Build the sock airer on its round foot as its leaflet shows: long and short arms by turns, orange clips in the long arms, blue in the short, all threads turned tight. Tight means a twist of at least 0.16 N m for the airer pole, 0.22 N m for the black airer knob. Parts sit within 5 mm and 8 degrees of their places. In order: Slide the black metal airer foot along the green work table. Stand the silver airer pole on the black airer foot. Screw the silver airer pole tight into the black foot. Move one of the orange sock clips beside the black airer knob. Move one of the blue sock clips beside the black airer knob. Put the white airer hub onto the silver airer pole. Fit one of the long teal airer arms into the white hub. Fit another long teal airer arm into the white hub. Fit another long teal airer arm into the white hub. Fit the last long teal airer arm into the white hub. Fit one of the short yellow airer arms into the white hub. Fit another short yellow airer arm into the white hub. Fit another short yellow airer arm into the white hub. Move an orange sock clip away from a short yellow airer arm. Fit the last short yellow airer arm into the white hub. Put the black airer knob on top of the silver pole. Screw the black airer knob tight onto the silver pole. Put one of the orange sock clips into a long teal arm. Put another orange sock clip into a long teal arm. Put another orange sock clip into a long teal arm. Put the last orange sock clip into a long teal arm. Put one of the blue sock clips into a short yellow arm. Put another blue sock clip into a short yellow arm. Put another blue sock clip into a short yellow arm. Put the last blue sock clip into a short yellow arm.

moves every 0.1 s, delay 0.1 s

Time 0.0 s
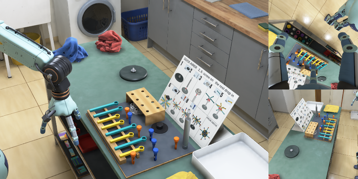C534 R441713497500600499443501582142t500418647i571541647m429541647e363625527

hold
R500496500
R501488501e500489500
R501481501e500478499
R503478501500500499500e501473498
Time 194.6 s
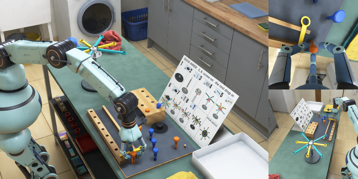C534 R501771527510599493528491405036t500474647i522513647m477513647e428679577

Rt500506500i495497500m504498500
Rt500506500i495497500m504498500
Rt500506500i495497500m504498500
Rt500506500i495497500m504498500
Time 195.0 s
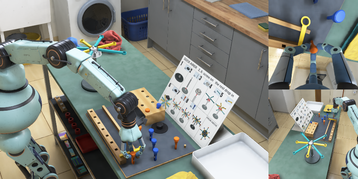C534 R501771527510599493528491405023t500482647i516510647m482510647e428679577

Rt500502499i497498498m502499499
Rt500506497i492495495m508495496
Rt500510494i487492492m513492493
Rt500511494i486491492m514492492
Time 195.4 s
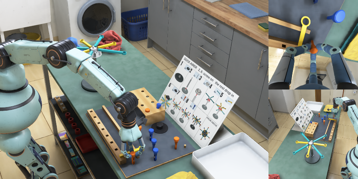C534 R501771527510599493528491405020t500484647i515509647m483510647e428678578

R500498500
R500489500
R500479502i486492493m513492494
R500471511i486493493
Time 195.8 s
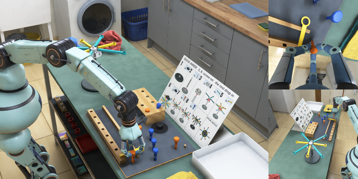C534 R501768527510599493528491405019t500484646i515508646m484509646e428677578

R501469523
R503475538
R503482551
R503487556
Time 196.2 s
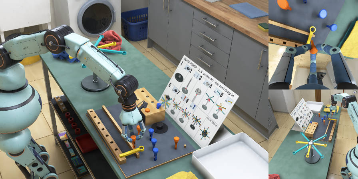C534 R502757540511599493528490405019t500484646i514509646m483509646e426665584

R503489557
R503492556
R503493557
R503496558
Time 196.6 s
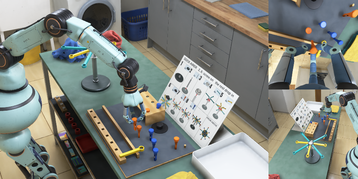C534 R503752565511599493528490405019t500484646i514509646m483509646e425653598

R503498557
R504499558
R504499558
R503499558
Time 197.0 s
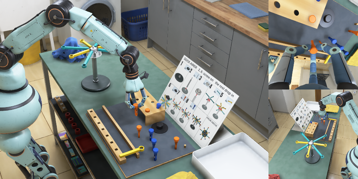C534 R505752590511599493529490405019t500484646i514509646m483509646e424647611

R502500556
R503500556
R503500552
R502502541
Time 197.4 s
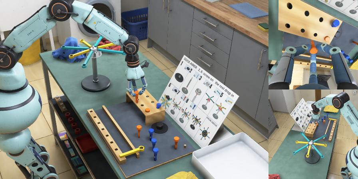C534 R506751615511599493529490405019t500484646i514509646m483509646e424646623

R502504528
R501503513
hold
hold
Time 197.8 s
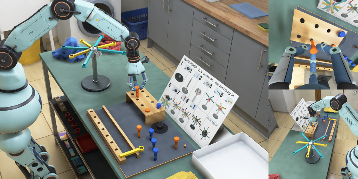C534 R507752625511599493529490405019t500484646i514509646m483509646e425646629

hold
R500500500i487492493m514492492
hold
hold
R501501500500501502500
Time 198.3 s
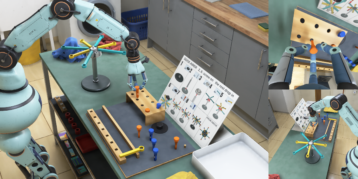C534 R507752625511599493529491405018t500484646i515509646m484509646e425646629

R502503501500501504500
R502504501500500504500
R502504500500499504500
R501506500
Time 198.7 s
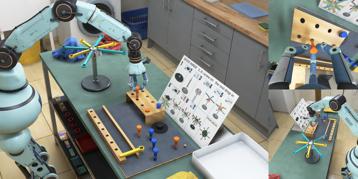C534 R507753625506600493528492404018t500484646i515508646m484509646e427649629

R500510500
R500513500
R500515500
R500516500
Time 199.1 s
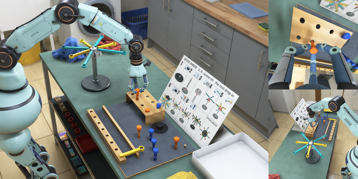C534 R507757625504600493529492405018t500484646i515508646m484509646e429652629

R500515500
R500514500
R500512500
R500508500
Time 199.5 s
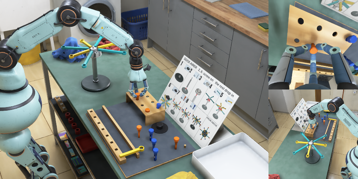C534 R507764625504600493529492405018t500484646i515508646m484509646e431655629

hold
Rt500509496i489495494m511493494
Rt500508497i490496495m510494495
Rt500505498i493497497m507495497
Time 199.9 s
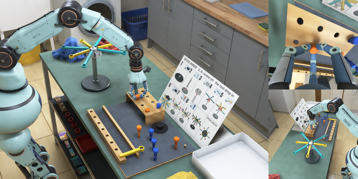C534 R507766625504600493529492405019t500484646i515509646m484509646e431656629

R500500500500501500500t500502499i498499499m503498499
Rt500499500i501500500m500501500
Rt500497500i503501500m498502500
R500498500t500495500i504502500m496502500
